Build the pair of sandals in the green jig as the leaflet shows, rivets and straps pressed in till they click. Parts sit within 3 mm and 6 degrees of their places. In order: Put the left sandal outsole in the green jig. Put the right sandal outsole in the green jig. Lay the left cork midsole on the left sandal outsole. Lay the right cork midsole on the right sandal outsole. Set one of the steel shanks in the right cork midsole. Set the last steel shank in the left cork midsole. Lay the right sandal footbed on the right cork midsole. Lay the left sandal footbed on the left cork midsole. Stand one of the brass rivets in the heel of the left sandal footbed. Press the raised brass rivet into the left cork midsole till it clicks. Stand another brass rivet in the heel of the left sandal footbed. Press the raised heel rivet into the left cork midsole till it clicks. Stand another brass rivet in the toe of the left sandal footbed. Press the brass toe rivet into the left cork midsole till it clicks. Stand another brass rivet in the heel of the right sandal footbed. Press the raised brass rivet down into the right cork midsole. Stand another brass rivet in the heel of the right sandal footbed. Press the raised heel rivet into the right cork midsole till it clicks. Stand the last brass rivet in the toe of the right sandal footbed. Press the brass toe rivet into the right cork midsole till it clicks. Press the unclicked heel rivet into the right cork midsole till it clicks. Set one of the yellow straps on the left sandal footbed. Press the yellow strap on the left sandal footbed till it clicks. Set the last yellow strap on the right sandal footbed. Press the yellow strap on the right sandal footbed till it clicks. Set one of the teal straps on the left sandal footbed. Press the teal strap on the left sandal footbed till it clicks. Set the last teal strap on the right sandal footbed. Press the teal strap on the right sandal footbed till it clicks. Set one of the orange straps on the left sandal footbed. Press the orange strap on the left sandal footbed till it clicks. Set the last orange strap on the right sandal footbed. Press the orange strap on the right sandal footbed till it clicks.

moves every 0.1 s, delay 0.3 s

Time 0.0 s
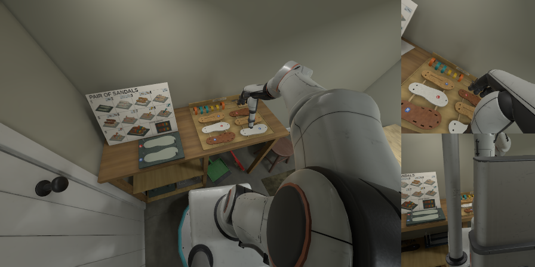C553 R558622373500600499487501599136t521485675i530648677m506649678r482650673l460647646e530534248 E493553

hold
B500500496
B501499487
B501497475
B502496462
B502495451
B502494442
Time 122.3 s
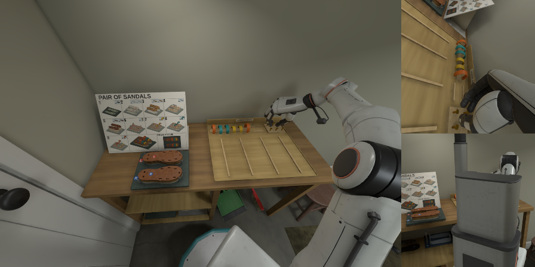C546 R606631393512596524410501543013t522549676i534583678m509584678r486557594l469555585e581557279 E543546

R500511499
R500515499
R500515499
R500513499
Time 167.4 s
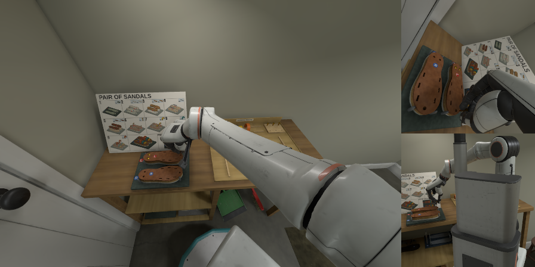C546 R479628343513596524410501543000t521555676i534576678m509577678r485561579l468560572e550534231 E543546

Rl501499502
hold
R502500500
hold
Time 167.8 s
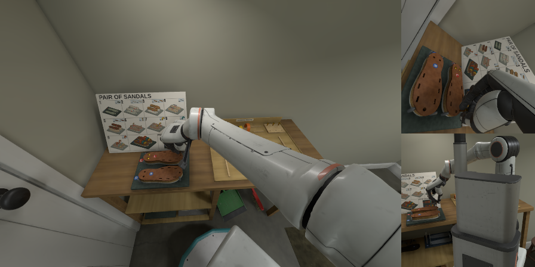C546 R479628343512596524410501543001t521555676i534576678m509577678r485560581l469559574e550534231 E543546

Rt500506498i499497499m500496498
Rl501500499
Rr500500499
hold
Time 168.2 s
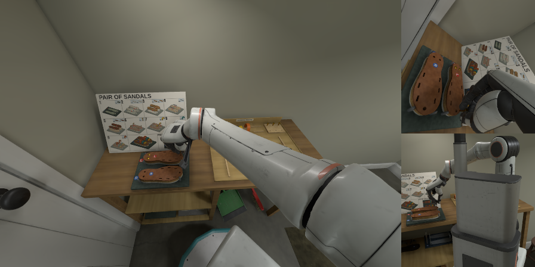C546 R479628344512596524410501543001t521555677i534576678m509577678r485560582l469558575e550534231 E543546

R500502499500500499500
R499504498500500497500
R499504497500500497500
R499503497500500497500
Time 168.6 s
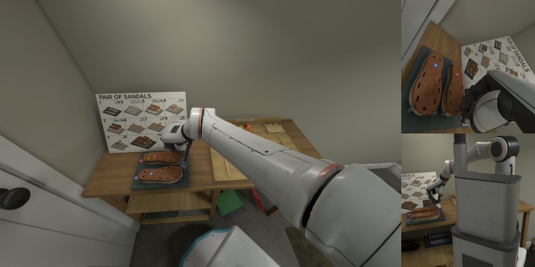C546 R479628344512596524410501543000t521555676i534576678m509577678r486560582l469558574e550534231 E543546

R500503499
R500503501
R500502501t500505499i500498500r500500501l500500501
R500502500
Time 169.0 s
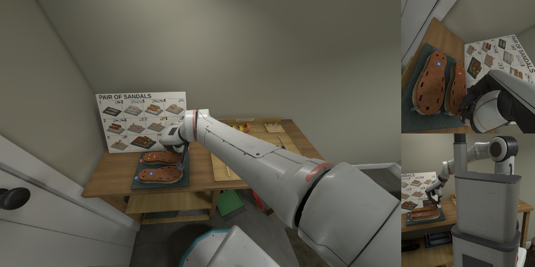C546 R479630343517596524410505543000t521555676i534576678m509577678r486560582l469558574e549534232 E543546

R501502500
R501502500
R501502499
R500502499
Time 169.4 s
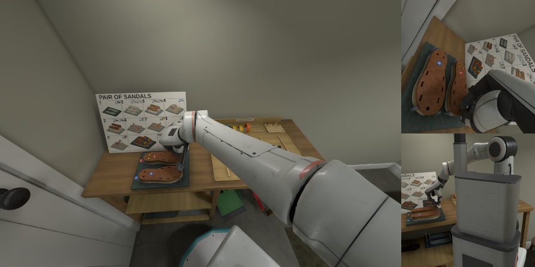C546 R479632343517596524410505543000t521555677i534575679m509577678r486560583l469558575e549534233 E543546

hold
hold
hold
Rt500503499i500499499m500498499
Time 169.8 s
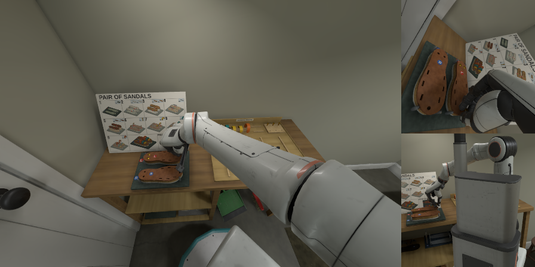C546 R479632343517596524410505543000t521555677i534575679m509577678r486560583l469558575e548534233 E543546

Rt501500500i500499500m500499500
Rt500499500i500501500m500501500
Rt500498500i500502500m500502500
Rt500498500i500503500m500503500
Rt500497500i500504500m500503500
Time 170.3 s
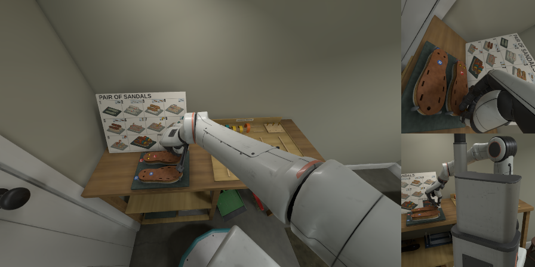C546 R479632343517596524410505543001t521554677i534575678m509578678r486560583l469558575e548534233 E543546

Rt500496500i500510500m500506500r500499503l500499502
Rt500497500i500510500
Ri499509500m500502500l502497505
Ri499505500r500500503l502497505
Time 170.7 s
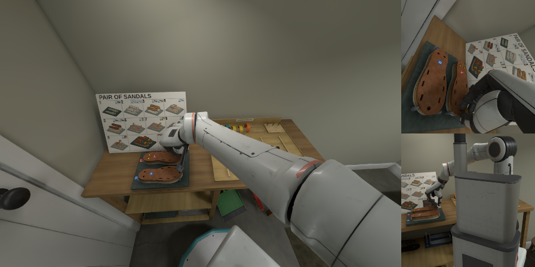C546 R479633343517596524410505543007t521551677i534578678m509581678r486560583l469558575e548534233 E543546

R501496500
R501491499i500501500r500500503
R501485499i500497500r500500503l500500502
R501483499i501496500r500500503
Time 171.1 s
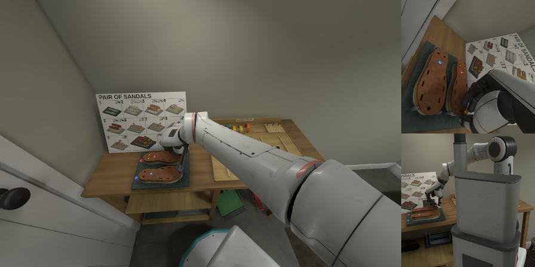C546 R479632343517596524410505543015t521549677i533588678m509584678r486559588l470554581e548534233 E543546

R501486500r500500503l500501502
hold
Ri500499500r500499502l500501501
hold
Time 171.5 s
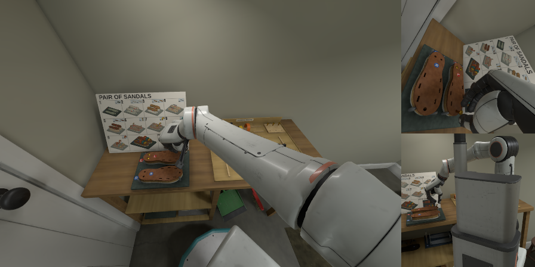C546 R479627343517596524410505543014t521549677i534585678m509584678r486559591l470554583e549534232 E543546

Rr500499501
R500499500499499503500r500499501
R499499502496499508500
R500499504494499512500
R500499505493499514500
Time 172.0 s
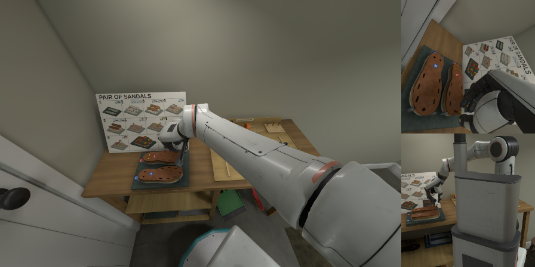C546 R479626343517596524410505543013t521549677i534584678m509584678r486558593l469555584e549534231 E543546

R501499504493499514500
R500500504493499514500
R499502504495499512500
R499504503497500507500
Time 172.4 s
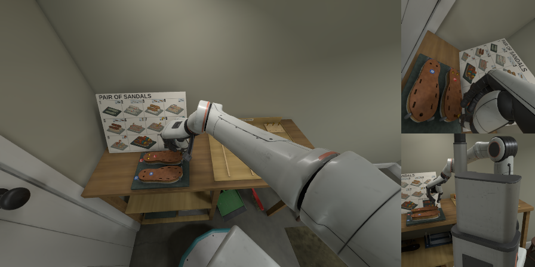C546 R477626344501599516409494541013t521549677i534584678m509584678r486557594l469555584e549534234 E543546

R499505501498500503500
R499505500
hold
R500503498
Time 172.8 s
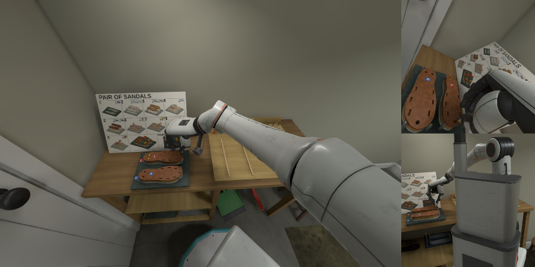C546 R476627346485599508411483541013t521549677i534584678m509584678r486557594l469555584e548535239 E543546

R499503498
R498503498
R499504498
R500506498
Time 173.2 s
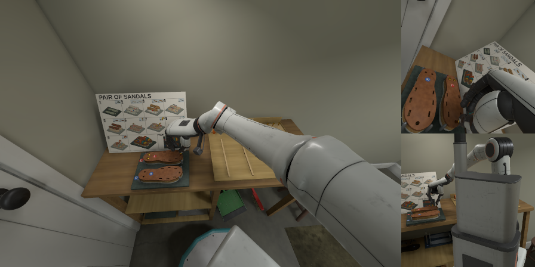C546 R475628346484598507411482541013t521549677i534584678m509584678r486557594l469555584e548535240 E543546

R501507499t499500500
R501507499
R502505499
R502506499
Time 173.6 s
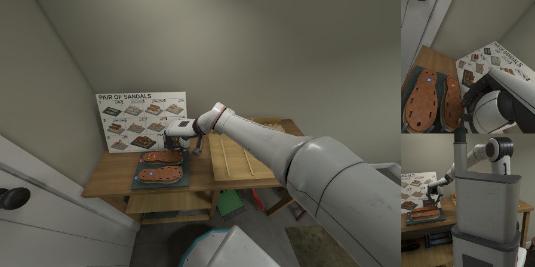C546 R475629345484599507411483541013t522550677i534584678m509584678r486557594l469555584e548535240 E543546

R501506499t498498500
hold
R501505499
Rt498497501
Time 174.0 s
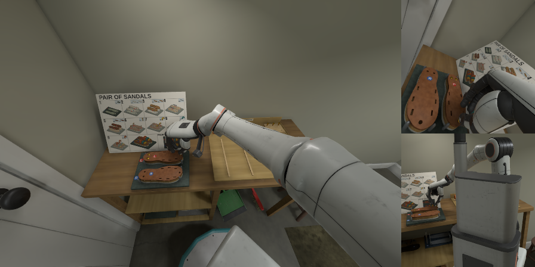C546 R475630345484598507411483541011t522551676i534584678m509584678r486557594l469555584e548535240 E543546

Rt498496501
hold
R501506500t498495501
R502508500t498495502
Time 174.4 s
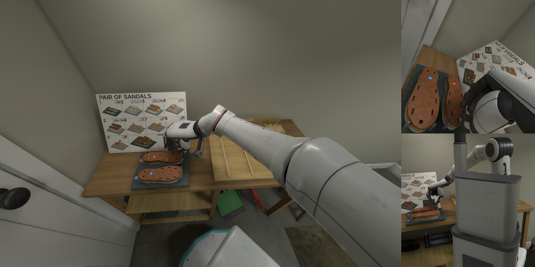C546 R475630345484598507411483541011t522551676i534584678m509584678r486557594l469555584e548535240 E543546

R502510500
R501513500t497494502
R499516501t497492502
R498518502
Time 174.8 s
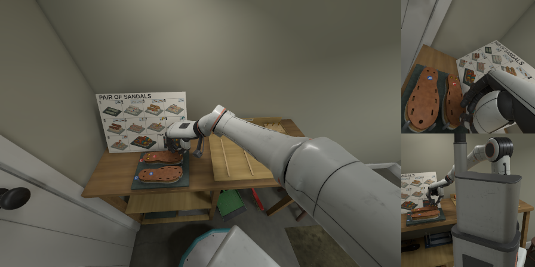C546 R475630345484598507411483542011t522552676i534584678m509584678r486557594l469555584e548535241 E543546

R497520502t496491502
R496521502t496490503
R496516501t496488503
R497516500t496488503
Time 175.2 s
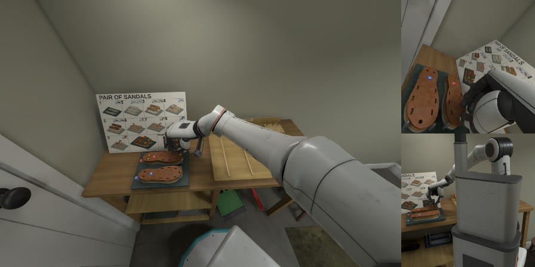C546 R475631346484599507411483542009t523553676i534584678m509584678r486557594l469555584e547535242 E543546

R498519500
R500523500t496489503
R501524499
Rt496488503
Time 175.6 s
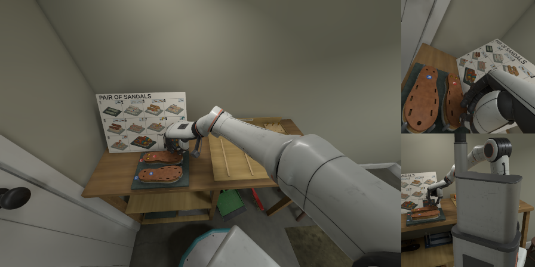C546 R473633346485599507411483542011t521551676i534584678m509584678r486557594l469555584e546536243 E543546

R499524500t496486503
Rt496485503
Rt496484503
R499517499t496483503
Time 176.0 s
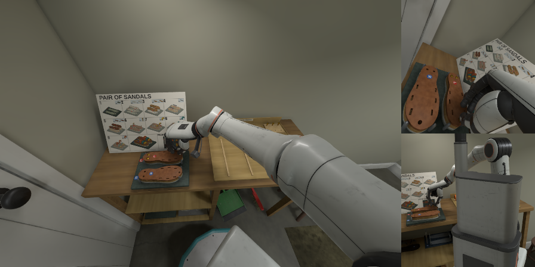C546 R474633347485599507411483542009t522553676i534584678m509584678r486557594l469555584e546536243 E543546

R499503498
R502494499t496482504
R508489502
R516487506t501503500
R525493509501500500500t503512498
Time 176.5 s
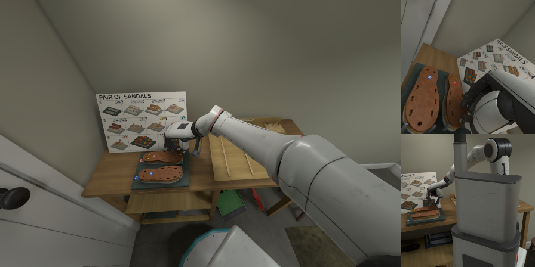C546 R474632346485599507410484541019t519544678i534584678m509584678r486557594l469555584e547535242 E543546

R534498514502500499500t503513497
R541499517501500498500
R545499519501500497500
R548500520501501497500t501501500
